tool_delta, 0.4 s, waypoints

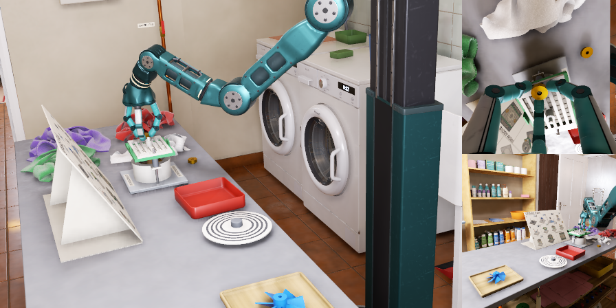R -301 569 1762, 0 100 1, 86 0 -51, 28, tips 0 -23 152, 20 11 152, -19 11 152. Base. Camera 1514, -2 35 94, 100 7 0

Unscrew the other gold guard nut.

R500501500499500530504t500498500i501500500m497501500 B500500500
